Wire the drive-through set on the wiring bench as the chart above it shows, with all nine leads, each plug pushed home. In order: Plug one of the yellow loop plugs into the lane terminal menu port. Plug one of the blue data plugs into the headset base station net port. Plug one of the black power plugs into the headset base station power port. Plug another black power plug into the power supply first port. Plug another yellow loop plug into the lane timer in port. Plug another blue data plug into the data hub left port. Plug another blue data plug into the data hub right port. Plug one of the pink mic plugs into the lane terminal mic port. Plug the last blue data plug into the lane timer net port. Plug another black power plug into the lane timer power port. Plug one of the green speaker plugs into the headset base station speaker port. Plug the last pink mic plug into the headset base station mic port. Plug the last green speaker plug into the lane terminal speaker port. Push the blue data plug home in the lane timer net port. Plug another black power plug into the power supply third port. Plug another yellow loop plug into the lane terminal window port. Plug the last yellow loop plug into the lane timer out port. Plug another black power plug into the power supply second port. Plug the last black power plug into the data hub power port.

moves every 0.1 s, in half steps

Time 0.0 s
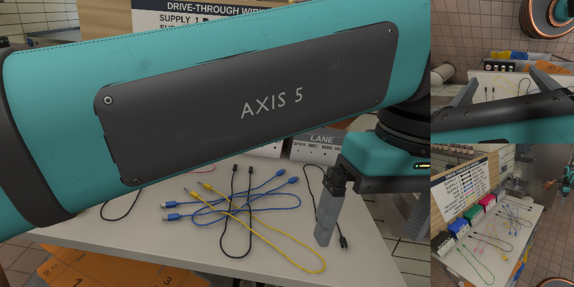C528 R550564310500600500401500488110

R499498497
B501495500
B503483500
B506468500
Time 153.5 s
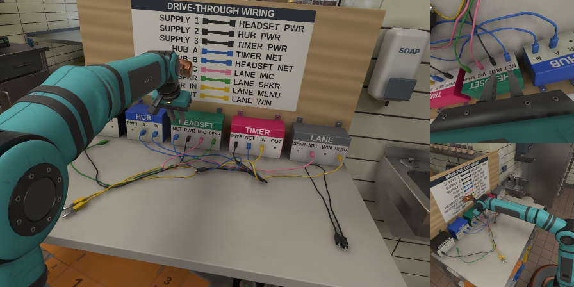C528 R473596468515587547404500529026

R374500510500522500500
R374500510502522501500
R374498512502522501500
R372500512503522499500
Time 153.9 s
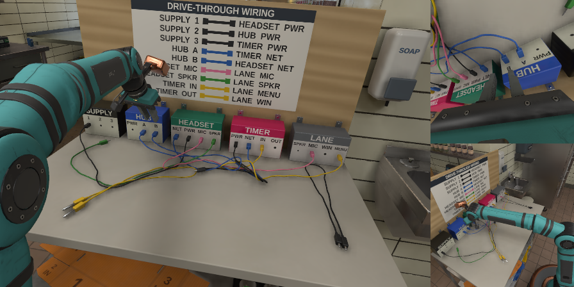C528 R450596470521587545410500543026

R374500512501522498500
R374502510500522500500
R376504511500522500500
R376514511502522501500
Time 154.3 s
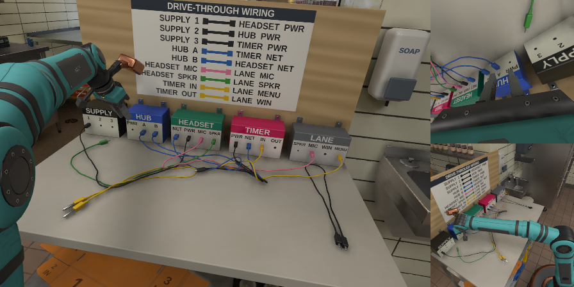C528 R427597472528586542417501555026

R382530511500520500500
R398552509500518500500
R418568508500514500500
R445568503500510500500
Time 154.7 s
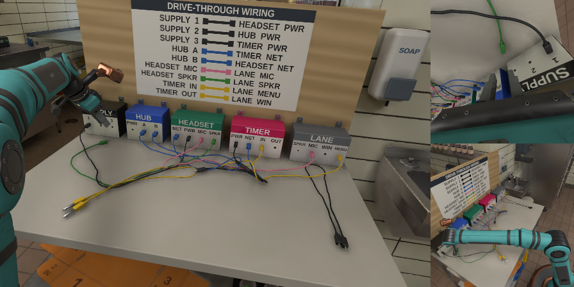C528 R409607474533586539423501564026

R468556501499506502500
R485532499
hold
hold
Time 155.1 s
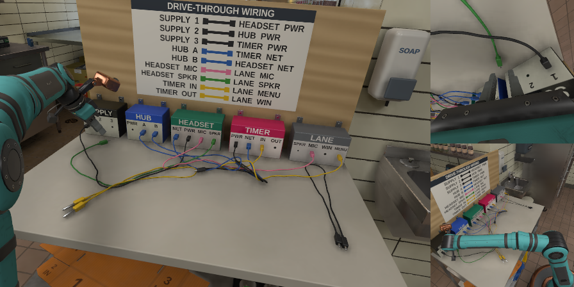C528 R406613475533587538424500566026

hold
hold
hold
R504496500
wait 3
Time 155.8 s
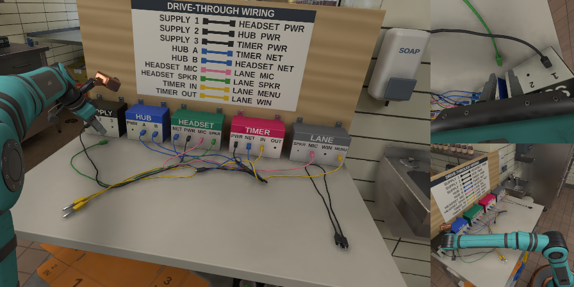C528 R406613475533587538424500565026

R503510497502502501500
R503524497502504501500
R504538495500506500500
R503544497500508500497
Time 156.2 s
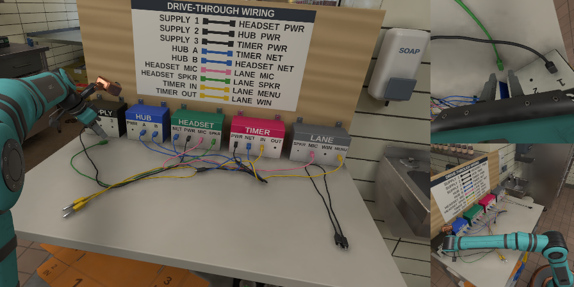C528 R406618474534586537426500567024

R503542497
R503534497500504500500
R503518497
R503508497500502500500
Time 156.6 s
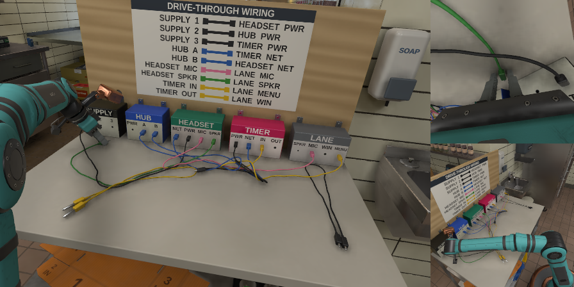C528 R407624474535586536428500569023

hold
hold
R501496498
R501496498500500500477
hold
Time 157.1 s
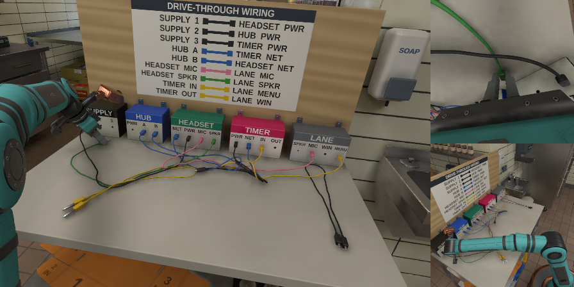C528 R407624474535586536428500570012

hold
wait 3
R501476498500498500500
R503450497500496500500
R505410493500492500500
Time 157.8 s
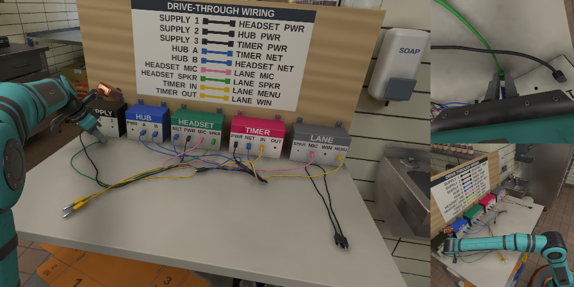C528 R407621474535586536427500569012

R508384490500488500500
R519362488502486501500
R532356489502486501500
R552360486500486500500
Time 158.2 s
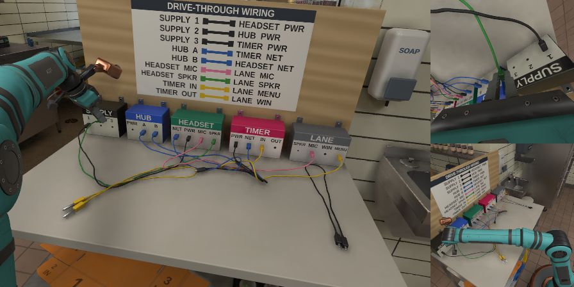C528 R410598473531586539422500563012

R570368484500486500500
R591380481500486500500
R604390479502488501500
R612400480501488498500
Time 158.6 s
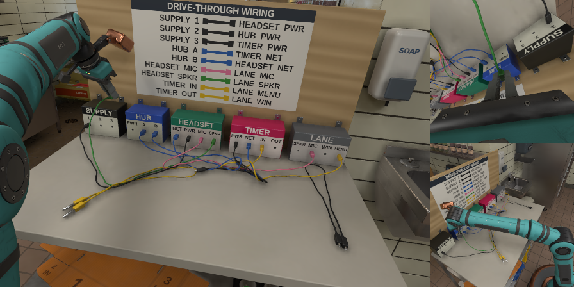C528 R425576470528587542417500556012

R617404478501488498500
R617406478501488498500
R619408479500488500500
R617406478500488500500
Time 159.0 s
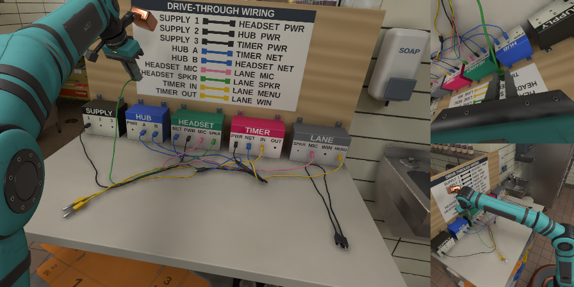C528 R446559466525586544413500549012

R617408478500488500500
R620410477501488498500
R624418476501488498500
R631436477501488498500
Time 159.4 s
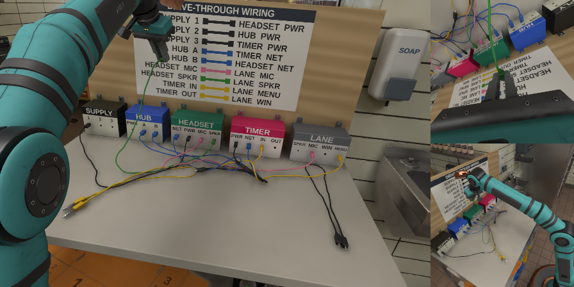C528 R468543462521586546409500542012

R637458477500488500500
R641490476500488500500
R640518474500490500500
R634546474501492498500
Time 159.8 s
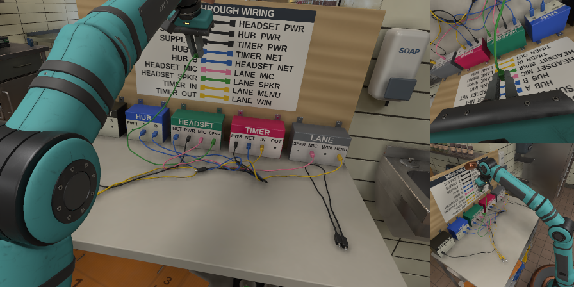C528 R494540459517587547406500534012

R627564475501492498500
R621578479501492498500
R618584481500492500500
R617586480500492500500
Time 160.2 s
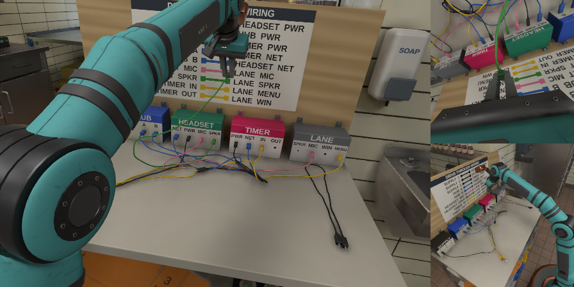C528 R517554455515586548404500529012

R617586478500492500500
R615586477501494498500
R617586478501494498500
R617586480500494500500
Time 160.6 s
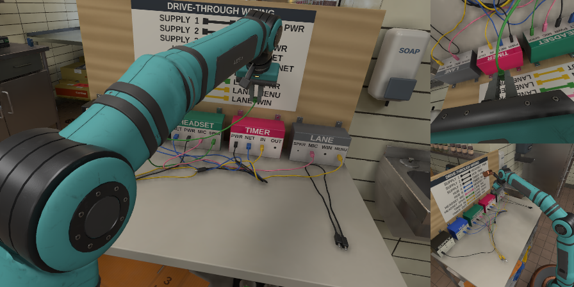C528 R538570451513586549403500525012

R617586478500492500500
R617586478500492500500
R617586480501492498500
R613590483499494497500
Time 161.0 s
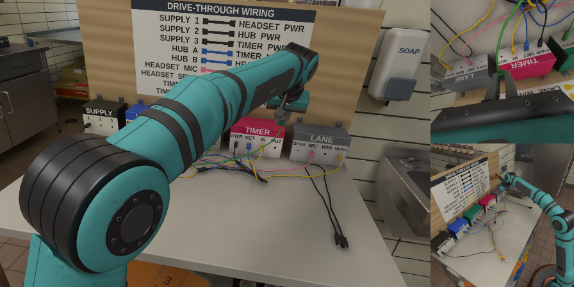C528 R560586448510586550402500520012

R607596489498494499500
R584602504
R562604517500496500500
R535586522
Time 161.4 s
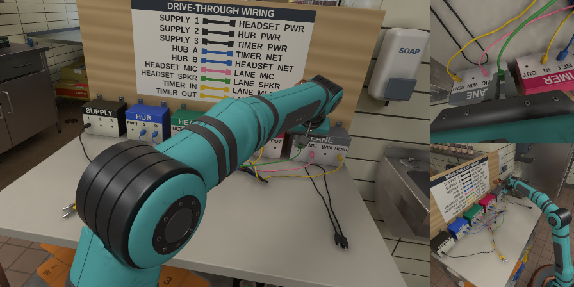C528 R577605449508587550401500517012

R518564520
R505530510
R500510504
R498498499
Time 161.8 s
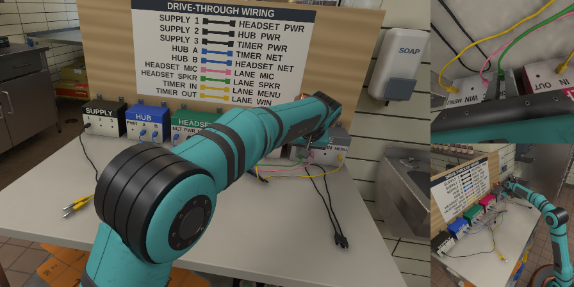C528 R580614451508586550401500516012

hold
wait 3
R494496498
hold
hold
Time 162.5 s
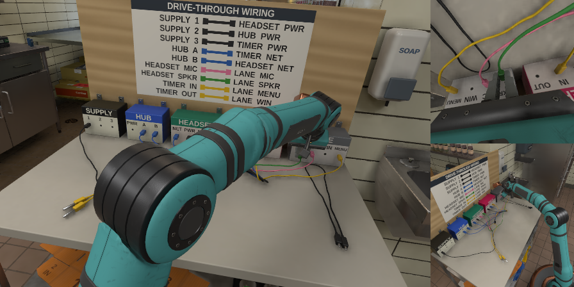C528 R579614451508586550401500516012

hold
hold
R500496500
R500498504
R499498508
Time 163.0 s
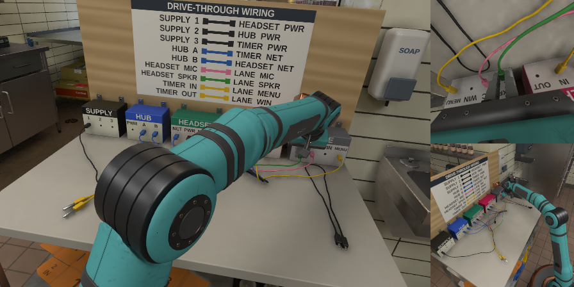C528 R579614452508587550401500516012

R500500511
R500496511
R500496511
R500496511
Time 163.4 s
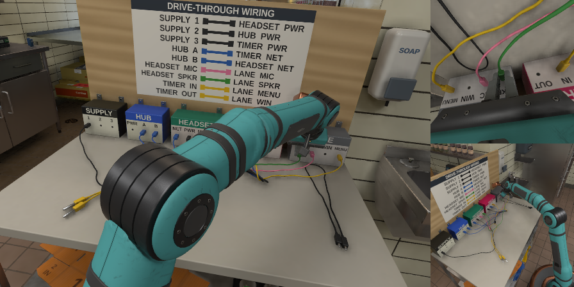C528 R580615454508587549401500516012

R500498511
R500496511
R500496511
R500496511503500499500
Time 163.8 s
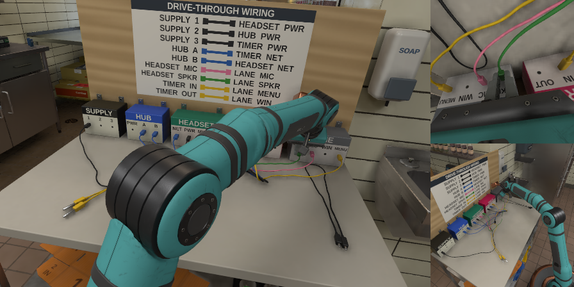C528 R580615456508587549401500516012

R501496513
R501496515
R503496516
R501496515
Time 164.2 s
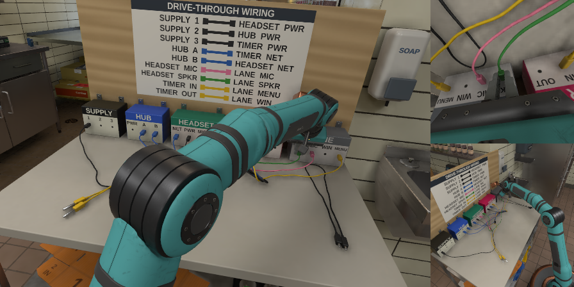C528 R580615457508587549401500516012

R503496520
R498498499500500500500
R498498499503500499500
hold
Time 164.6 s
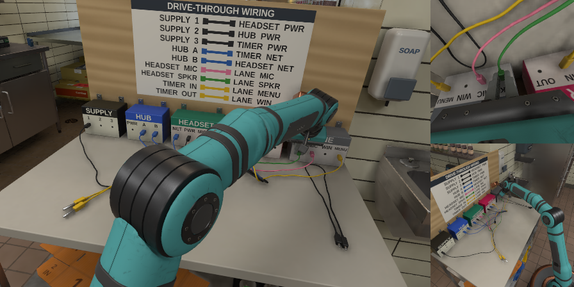C528 R580615457508587549401500516012

hold
hold
hold
R498496499504500500500
R497496497
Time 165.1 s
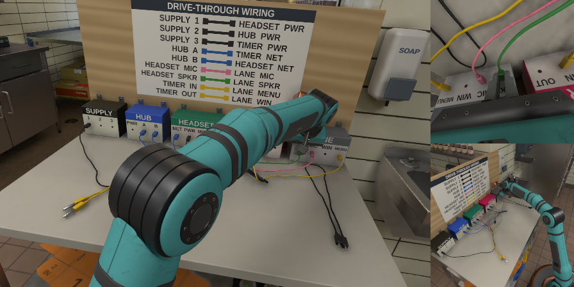C528 R580615457508586549401500516012

hold
hold
R497496497500498500511
hold
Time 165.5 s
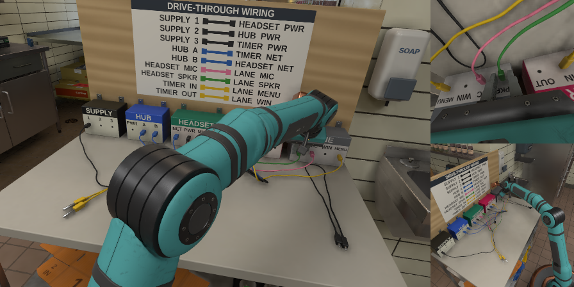C528 R580615457508586550401500516023

R500496496
hold
R500492496
R498478493
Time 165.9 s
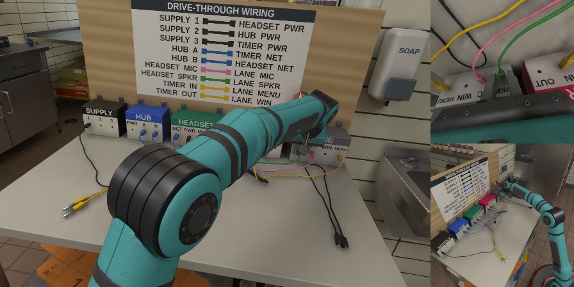C528 R580614457508586550401500516023

R497458486
R491430478
R482410474
R453416484
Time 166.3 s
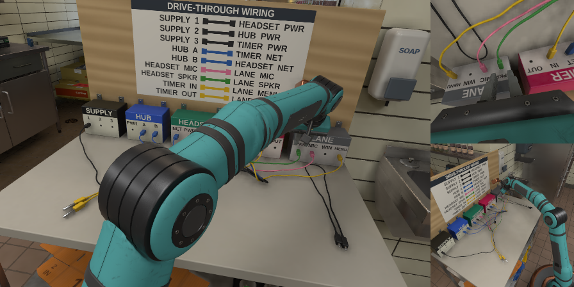C528 R578602454508586550401500516023

R422438498500500500503
R396466514
R385486523
R384502525
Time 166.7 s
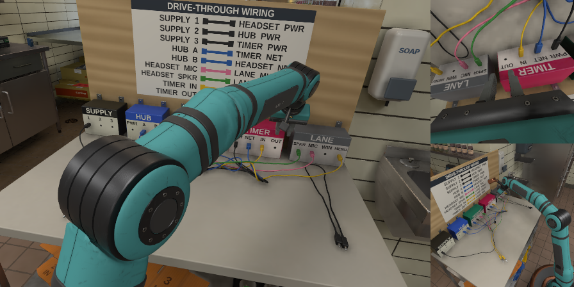C528 R560597456508586550401500516026

R384512525
R393524524
R404538522500500500500
R430542514
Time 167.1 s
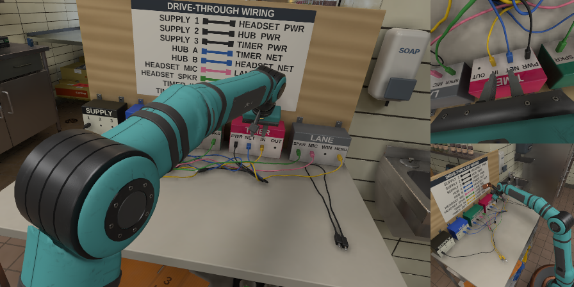C528 R542602461509586550401501516026

R454538508
R478522502
hold
hold
